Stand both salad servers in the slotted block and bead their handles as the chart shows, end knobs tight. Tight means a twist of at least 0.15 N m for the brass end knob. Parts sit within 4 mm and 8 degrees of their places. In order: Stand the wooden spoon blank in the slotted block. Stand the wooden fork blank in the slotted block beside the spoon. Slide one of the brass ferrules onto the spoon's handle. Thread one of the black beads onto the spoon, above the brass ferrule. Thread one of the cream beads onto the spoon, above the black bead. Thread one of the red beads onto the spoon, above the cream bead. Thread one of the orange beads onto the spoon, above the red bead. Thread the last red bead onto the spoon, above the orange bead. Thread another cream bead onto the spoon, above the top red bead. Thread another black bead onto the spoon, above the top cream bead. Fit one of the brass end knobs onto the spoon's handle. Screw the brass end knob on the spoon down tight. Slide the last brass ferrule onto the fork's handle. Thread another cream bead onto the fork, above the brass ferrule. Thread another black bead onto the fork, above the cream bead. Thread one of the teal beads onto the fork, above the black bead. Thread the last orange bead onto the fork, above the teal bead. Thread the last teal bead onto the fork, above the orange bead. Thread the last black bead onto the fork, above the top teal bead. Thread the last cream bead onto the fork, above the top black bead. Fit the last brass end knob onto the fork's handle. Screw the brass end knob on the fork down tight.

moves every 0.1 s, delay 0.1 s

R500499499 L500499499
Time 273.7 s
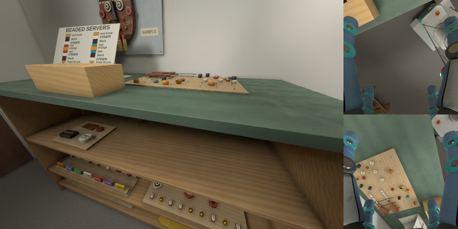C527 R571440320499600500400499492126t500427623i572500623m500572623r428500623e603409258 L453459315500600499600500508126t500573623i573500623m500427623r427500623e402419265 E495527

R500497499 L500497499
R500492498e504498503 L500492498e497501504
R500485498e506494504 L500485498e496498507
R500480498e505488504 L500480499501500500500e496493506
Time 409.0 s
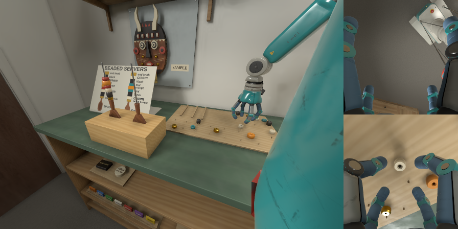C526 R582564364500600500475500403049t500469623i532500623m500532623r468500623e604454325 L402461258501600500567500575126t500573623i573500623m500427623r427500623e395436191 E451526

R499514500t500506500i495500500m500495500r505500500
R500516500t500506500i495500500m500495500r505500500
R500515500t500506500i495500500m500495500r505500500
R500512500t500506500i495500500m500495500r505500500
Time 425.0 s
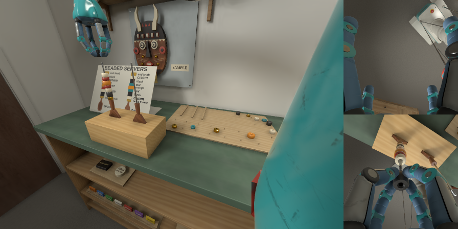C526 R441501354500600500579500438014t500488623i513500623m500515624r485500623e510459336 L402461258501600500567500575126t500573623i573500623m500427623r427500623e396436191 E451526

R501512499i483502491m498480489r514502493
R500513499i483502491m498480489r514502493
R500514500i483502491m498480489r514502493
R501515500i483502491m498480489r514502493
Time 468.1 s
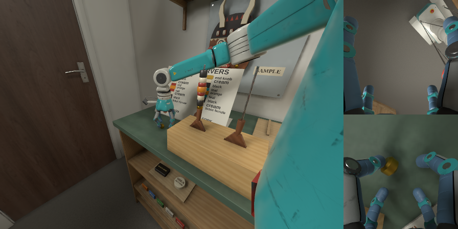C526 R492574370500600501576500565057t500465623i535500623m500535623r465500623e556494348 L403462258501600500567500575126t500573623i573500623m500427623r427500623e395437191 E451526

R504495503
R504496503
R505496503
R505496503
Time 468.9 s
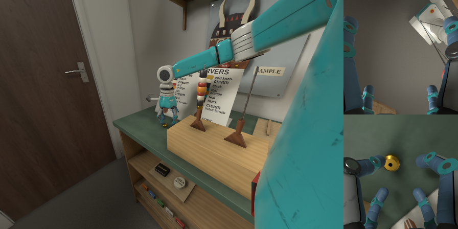C526 R496572373500600501576500565057t500465623i535500623m500535623r465500623e559492348 L403462258501600500567500575126t500573623i573500623m500427623r427500623e395437191 E451526

R504495502
R502493500
R496490495
R490489491
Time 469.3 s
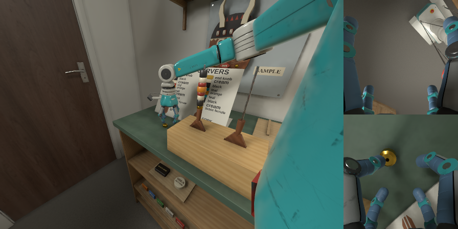C526 R497570374500600501576499565057t500465623i535500623m500535623r465500623e560491348 L403462258501600500567500575126t500573623i573500623m500427623r427500623e395437191 E451526

R488491490
R489494490
R494496493
hold
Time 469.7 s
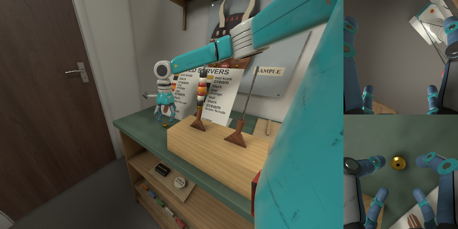C526 R492567370500600501576500565057t500465623i535500623m500535623r465500623e558490349 L403462258501600500567500575126t500573623i573500623m500427623r427500623e395437191 E451526

hold
hold
R501505500499500500500t500504500i495500500m500495500r505500500
R501511500
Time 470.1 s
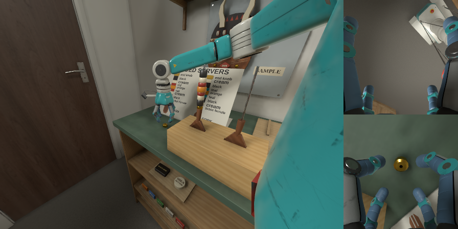C526 R492567369500600501576500565057t500465623i535500623m500535623r465500623e557490349 L403462258501600500567500575126t500573623i573500623m500427623r427500623e395437191 E451526

R501515500t500504500i494500500r505500500
R501515500t500504500i494500500m500495500r505500500
R501513499t500504500i494500500m500495500r505500500
R501511499t500504500i494500500r505500500
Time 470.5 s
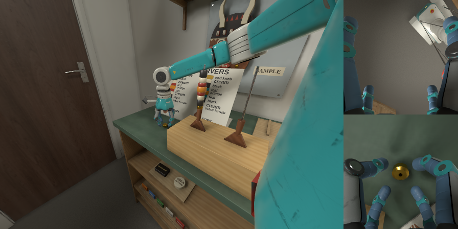C526 R492575369500600500576500566044t500471623i528500623m500529623r472500623e556494348 L403462258501600500567500575126t500573623i573500623m500427623r427500623e395437191 E451526

R501508500t500504500i494500500m500495500r505500500
R501505500t500504500i494500500m500495500r505500500
Rt500504500i494500500m500495500r505500500
Rt500504500i494500500m500495500r505500500
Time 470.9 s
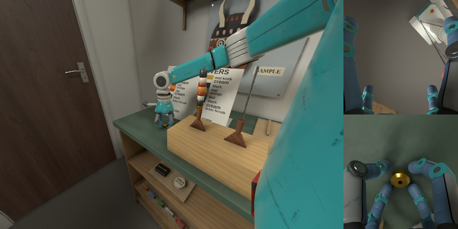C526 R492577370500600500576500565034t500476623i522500623m500523623r477500623e555496348 L403462258501600500567500575126t500573623i573500623m500427623r427500623e395437191 E451526

R501500499t500504500i494500500m500495500r505500500
Rt500504500i494500500m500495500r505500500
Rt500504500i494500500m500495500r506500500
Rt500504500i494500500m500495500r506500500
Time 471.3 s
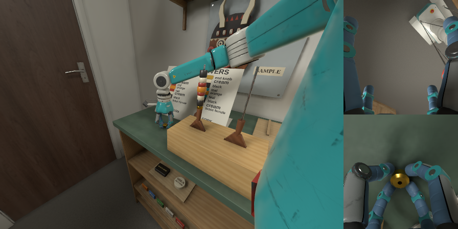C526 R492577370500600500576500565025t500480623i517500624m500519623r482500624e555496348 L403462258501600500567500575126t500573623i573500623m500427623r427500623e395437191 E451526

Rt500504500i499500499m500495500r501500499
R501500499t500501500m500495500
R501494499t500503499i492500497m500495498r508500497
R501485498t500508496i483500493m500487493r517500493
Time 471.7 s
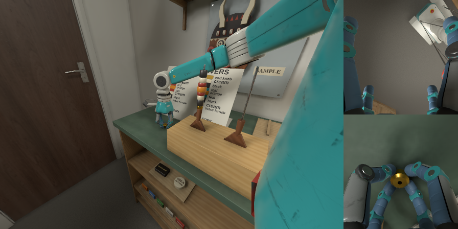C526 R492577369500600500576500565020t500482623i517500624m500516624r482500623e555496348 L403462258501600500567500575126t500573623i573500623m500427623r427500623e395437191 E451526

R501474498t500514493i477500488m500481488r523500488
R502468497t500515492i476500486m500480487r524500487
R502466494500498500500m500481488r523500487
R502468492500494500500
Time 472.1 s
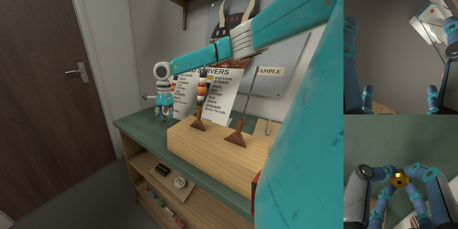C526 R492565368500600500575500566017t500483623i515500624m500514623r484500624e559489349 L403462258501600500567500575126t500573623i573500623m500427623r427500623e395437191 E451526

R503477493500488500500
R502484495499484500500e503488501
R503482493499482500500
R503475490500482500500
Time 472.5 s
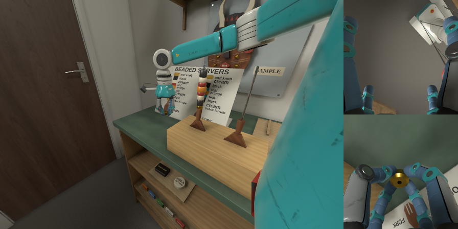C526 R493557366500600500562500579017t500483623i515500624m500514623r484500624e560485349 L402462258501600500567500575126t500573623i573500623m500427623r427500623e395436191 E451526

R504472488500482500500
R504471488500481500500
R504471488499481500500
R504471488499482500500
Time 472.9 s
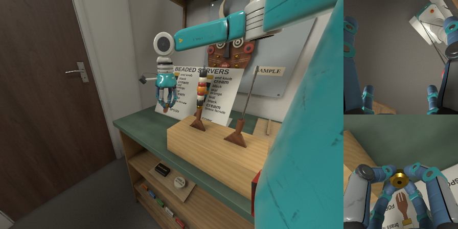C526 R494546361500600500537500593017t500483623i515500624m500514623r484500624e564478349 L403462258501600500567500575126t500573623i573500623m500427623r427500623e395436191 E451526

R504471488500482500500
R505472487500482500500
R505471488500482500500
R504471488500482500500
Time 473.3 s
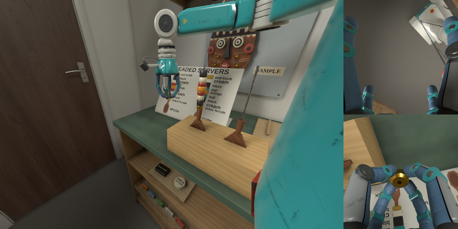C526 R496534356500600500511500599017t500483623i515500624m500514623r484500624e567473348 L403462258501600500567500575126t500573623i573500623m500427623r427500623e395436191 E451526

R504471488500482500500
R504472488499481500500
R504472488499481500500
R504472488500482500500
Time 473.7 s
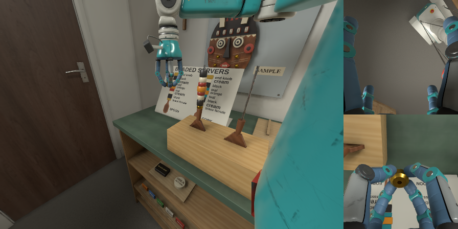C526 R498522351500600499482501598017t500483623i515500624m500514623r484500624e570468347 L403462258501600500567500575126t500573623i573500623m500427623r427500623e395436191 E451526

R504475490500482500500
R504478491500482500500
R504476490500482499500
R506470489500482499500i477499486r522499487
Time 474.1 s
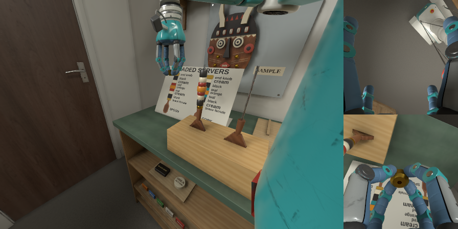C526 R499510346500600500453500588017t500483623i515500624m500514623r484500624e571463346 L403462258501600500567500575126t500573623i573500623m500427623r427500623e395436191 E451526

R509466488500482500500i477499486r522499487
R513467487499482500500i477499486r522499487
R517476487499481500500i477499487r522499488
R519486489500482500500t500514492i477499487r522499488
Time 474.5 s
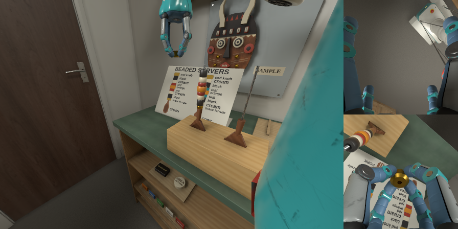C526 R504498341500600499431500572017t500483623i515500624m500514623r484500623e575458344 L403462258501600500567500575126t500573623i573500623m500427623r427500623e395436191 E451526

R522493490500482500500i477498487r522498488
R525497489500482500500i477498487r522498488
R527499488499482500500i477498487r522498488
R526499488499482500500i477498487r522498488
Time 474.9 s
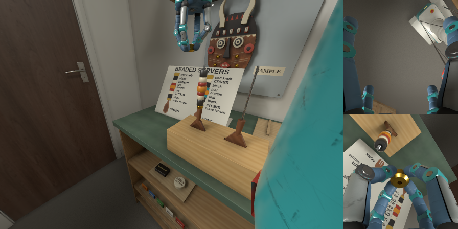C526 R513496337500600500415500553017t500483622i515500624m500514623r484500623e583456340 L402462258501600500567500575126t500573623i573500623m500427623r427500623e395436191 E451526

R523499490500485500500i477498487r522498488
R518498492500488500500i477498487r522498488
R511498495i477498487r522498488
R504499498500498500500i477498487r522498488
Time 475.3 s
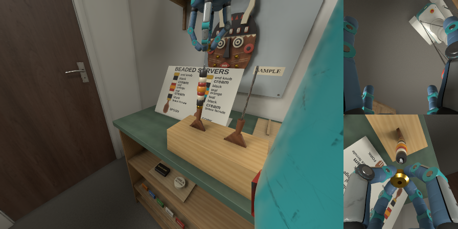C526 R522496333500600500406500535017t500483622i515500624m500514623r484500623e593453334 L403462258501600500567500575126t500573623i573500623m500427623r427500623e395436191 E451526

Ri477498487r522498488
Ri477498487r522498488
Ri477498487r522498488
Ri477498487r522498488
R500501499i477498487r522498488
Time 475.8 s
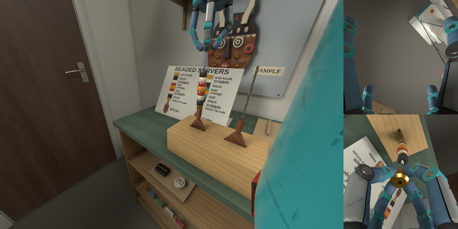C526 R522496333500600500406500534017t500483622i515500624m500514623r484500623e594452333 L403462258501600500567500575126t500573623i573500623m500427623r427500623e395436191 E451526

R498505499i477498487r522498488
R498509499i477498487r522498488
R499511499i477498487r522498488
R500510499i477498487r522498488
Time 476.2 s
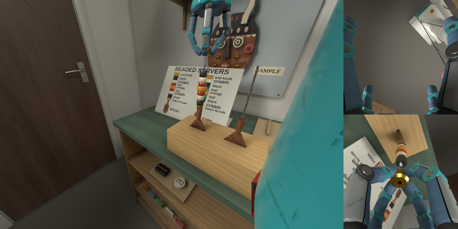C526 R521500333500600500406500534017t500483622i515500624m500514623r484500623e593453333 L403462258501600500567500575126t500573623i573500623m500427623r427500623e395436191 E451526

R500508499i477498487r522498488
R500504499i477498487r522498488
Ri477498487r522498488
Ri477498487r522498488
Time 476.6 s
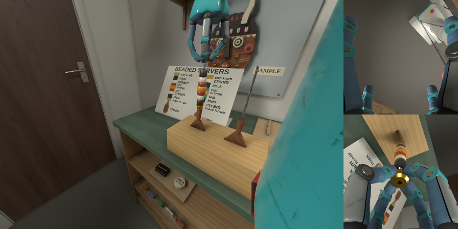C526 R521503333500600500406500534017t500483622i515500624m500514623r484500623e593453334 L403462258501600500567500575126t500573623i573500623m500427623r427500623e395436191 E451526

R501499500i477498487r522498488
Ri477498487r522498488
R501499499i477498487r522498488
R501500499i477498487r522498488
R501502499i477498487r522497488
R501503499i477498487r522497488
R501504499i477497487r522497488
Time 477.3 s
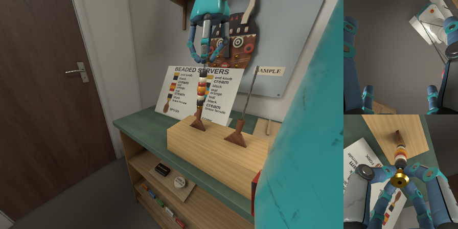C526 R521504332500600500406500534017t500483622i515500624m500514623r484500623e594453333 L403462258501600500567500575126t500573623i573500623m500427623r427500623e395436191 E451526

R500505499i477497487r522497488
R500504499i477497487r522497488
R501503500i477497487r522497488
R501502500i477497487r522497488
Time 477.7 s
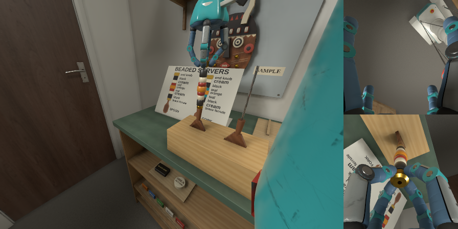C526 R521506332500600500406500534017t500483622i515500624m500514623r484500623e594454333 L403462258501600500567500575126t500573623i573500623m500427623r427500623e395436191 E451526

Rt500514492i477497487r522497488
Ri477497487r522497488
Ri477497487r522497488
Ri477497487r522497488
R501501499500511499500i477497487r522497488
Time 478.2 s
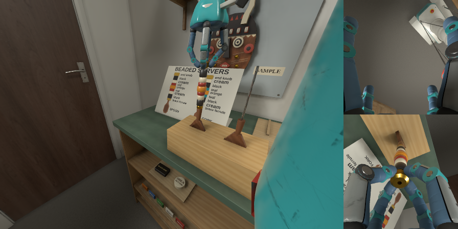C526 R521507333500600500406500534017t500483622i515500624m500514622r484500623e594454333 L403462258501600500567500575126t500573623i573500623m500427623r427500623e395436191 E451526

R501501499500533500500i477497487r522497488
R500501500501548500500i477497486r522497488
R501501500501553500500i477497486r522497488
R501501499500554500500i477497487r522497488
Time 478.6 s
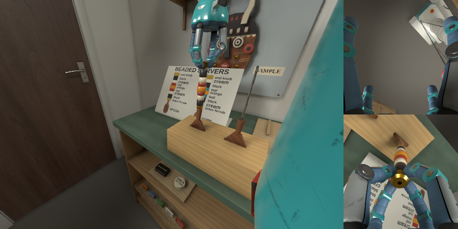C526 R521507333500600500443500582017t500483622i514500623m500514622r484500623e593454334 L403462258501600500567500575126t500573623i573500623m500427623r427500623e395436191 E451526

R501501499500554500500i477497487r522497488
R500501500500555500500i477497487r522497488
R501501500501555500500i477497487r522497488
R501501499501555500500i477497487r522497488e500497499
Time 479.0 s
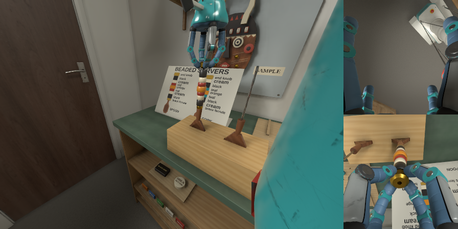C526 R521507333500600500509500600017t500483622i514500623m500514622r484500623e593454334 L403462258501600500567500575126t500573623i573500623m500427623r427500623e395436191 E451526

R501501499500554500500i477497487r522497488
R500501499500554500500i477497487r522497488
R501501500501554500500i477497487r522497488
R501501500501554500500i477497487r522497488
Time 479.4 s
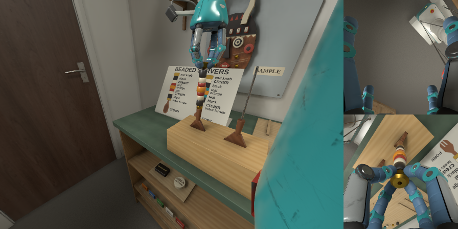C526 R521507332500600500578500563017t500484622i515500623m500514622r484500623e593453334 L403462258501600500567500575126t500573623i573500623m500427623r427500623e395437191 E451526

R501501499500555500500i477497487r522497488
R500501499500555500500i477497487r522497488
R500501500501554500500i477497487r522497488
R500501500501554500500i477497487r522497488
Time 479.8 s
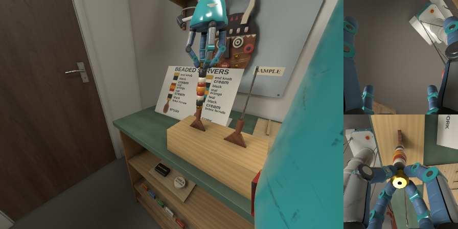C526 R521507332501600500599499488017t500484622i515500623m500514622r484500623e593454334 L403462258501600500567500575126t500573623i573500623m500427623r427500623e395437191 E451526

R501501499501554500500i477497487r522497488
R501501500501555500500i477497487r522497488
R501501500501555500500i477497487r522497488
R500501500500554500500i477497487r522497488
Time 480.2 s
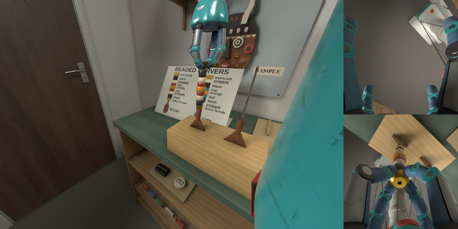C526 R521507333500600500560500420017t500484622i515500624m500514622r484500623e593454334 L403462258501600500567500575126t500573623i573500623m500427623r427500623e395437191 E451526

R500501500500554500500i477497487r522497488
R501501500501555500500i477497487r522497488
R501501500501555500500i477497487r522497488
R500501499501554500500i477497486r522497488
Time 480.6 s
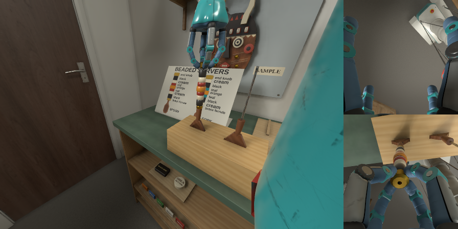C526 R521507333500600500475500403017t500483622i515500624m500514622r484500623e593454334 L403462258501600500567500575126t500573623i573500623m500427623r427500623e395437191 E451526

R500501499500554500500i477497486r522497488
R501501500500555500500i477497486r522497488
R501501500501555500500i477497487r522497488e501495498
R501501500501542500500i477497487r522497488
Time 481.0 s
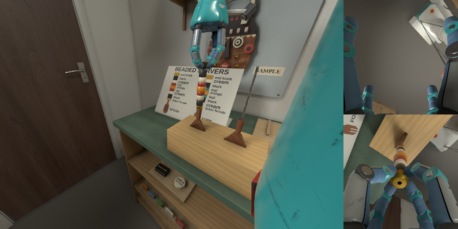C526 R521507332500600500418500442017t500483622i515500623m500514622r484500623e593454334 L403462258501600500567500575126t500573623i573500623m500427623r427500623e395436191 E451526

R501501500500521500500i477497487m501481489r522497488
R501501500i477497487r522497488
Ri477497487r522497488
Ri477497487r522496488
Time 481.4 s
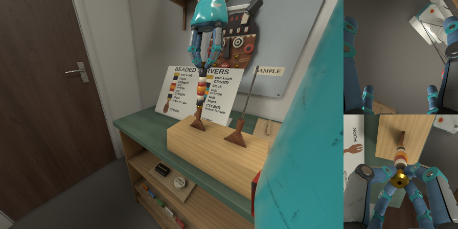C526 R521507332500600500406501467017t500483622i515500623m500514622r484500623e593452333 L403462258501600500567500575126t500573623i573500623m500427623r427500623e395436191 E451526

R501501500500501500500t500508496i488498494m500490495r511498495
Rt500501500i499500500m500499500r501500500
Rt500498500i501500500m500501500r499500500
Rt500497500i502500500m500502500r497500500
R501501500500487500500t500496500i503500500m500503500r497500500
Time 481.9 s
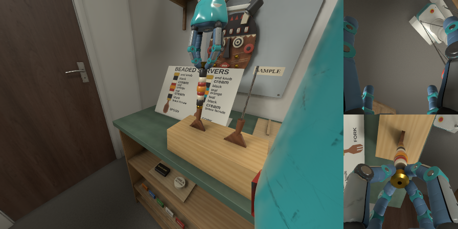C526 R521507332500600500405500468021t500482623i516500624m500516623r482500624e593452333 L403462258501600500567500575126t500573623i573500623m500427623r427500623e395436191 E451526

R500500499499465500500t500497500m500503500r497500500
R500498499499450500500t500499500i503500500
R501498500500445500500t500501500i503500500m500503500r497500500
R501499500500444500500
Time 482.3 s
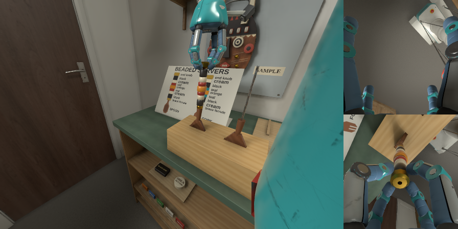C526 R521507332500600500436500423027t500479623i520500624m500519623r479500624e593453333 L403462258501600500567500575126t500573623i573500623m500427623r427500623e395436191 E451526

R501499499499444500500i503500499m500502500
R500498499499444500500t500499500m500502500r499500499
R500498500500444500500
R501499500500444500500
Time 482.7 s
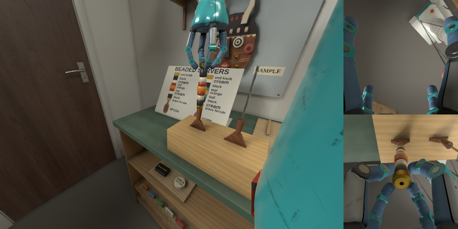C526 R521507332500600500524500403029t500479623i522500623m500521623r478500623e593453333 L403462258501600500567500575126t500573623i573500623m500427623r427500623e395436191 E451526

R501499499499444500500
R501499499499444500500
R500499499500444500500
R500498500500445500500i499500500
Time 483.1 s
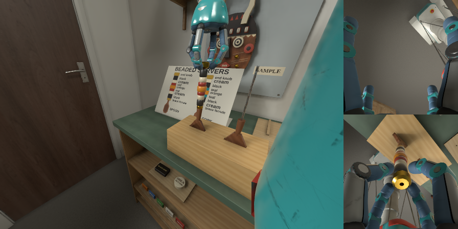C526 R521507332500600500588500452030t500478623i523500623m500522623r477500623e593453333 L403462258501600500567500575126t500573623i573500623m500427623r427500623e395436191 E451526

R501498500499444500500
R501499499499444500500
R501499499499444500500
R500499499500445500500
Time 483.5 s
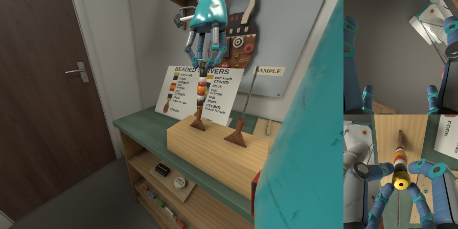C526 R521507332500600500597500523030t500478623i522500623m500522623r477500623e594453333 L403462258501600500567500575126t500573623i573500623m500427623r427500623e395436191 E451526

R500499500500444500500
R500499500499444500500
R501498500499444500500
R501498499499444500500
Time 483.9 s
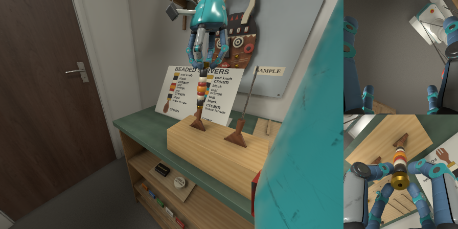C526 R521507333500600500539500592030t500478623i522500623m500522623r477500623e594454334 L403462258501600500567500575126t500573623i573500623m500427623r427500623e395436191 E451526

R501499499500444500500
R500499499500444500500
R501499500499444499500e499497500
R501499500499444499500
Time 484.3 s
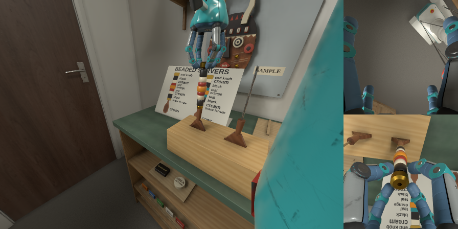C526 R521507332501600500458500591030t500478623i522500623m500522623r477500623e593454334 L403462258501600500567500575126t500573623i573500623m500427623r427500623e395436191 E451526

R500498500499445500500
R500499499499444500500
R500499499499444500500
R501499499500456500500
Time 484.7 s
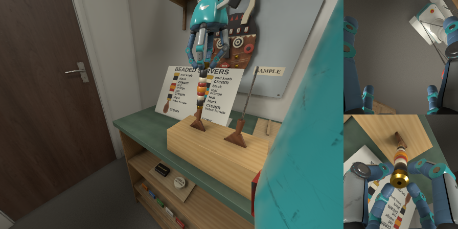C526 R521507332501600500408501540030t500478623i522500623m500522623r477500623e593454334 L403462258501600500567500575126t500573623i573500623m500427623r427500623e395437191 E451526

R501498499500478500500
hold
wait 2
Rt500504500i495500500m500496500r504500500
R501499500500501500500
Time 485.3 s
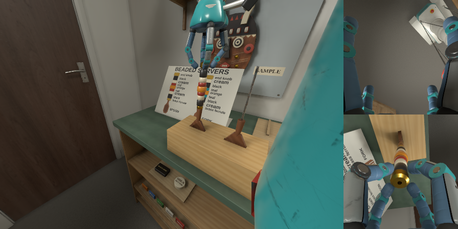C526 R521507332501600500401501512030t500478623i522500623m500522623r477500623e593454334 L403462258501600500567500575126t500573623i573500623m500427623r427500623e395437191 E451526

Ri495500500m500495500r505500500
R500499500500504500500t500504500i495500500m500495500r505500500
R500499499501523500500t500502500i495500500m500495500r505500500
R501499499501543500500t500502499i496500498m500496498r504500498
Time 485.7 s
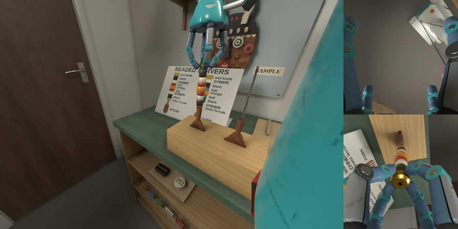C526 R521507333501600500401501515022t500482623i518500623m500518623r481500623e593454334 L403462258501600500567500575126t500573623i573500623m500427623r427500623e395437191 E451526

R501499499501553501500t500507496i488500494m500488494r511500494
R501499500501555501500t500512493i481500488m500482489r518500489
R500498500500556500500t500513493i480500488m500481489r520500489
R500498500500557500500r519500490
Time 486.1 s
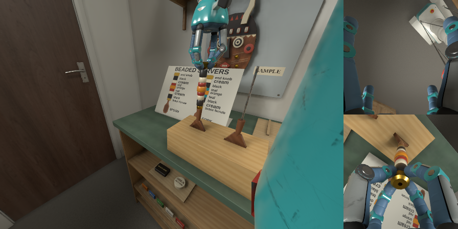C526 R521507332500600500443500582018t500484622i515500622m500515622r484500622e593454334 L403462258501600500567500575126t500573623i573500623m500427623r427500623e395437191 E451526

R500498499501556500500
R501498499501556500500
R501498499501556500500
R501498499501556501500
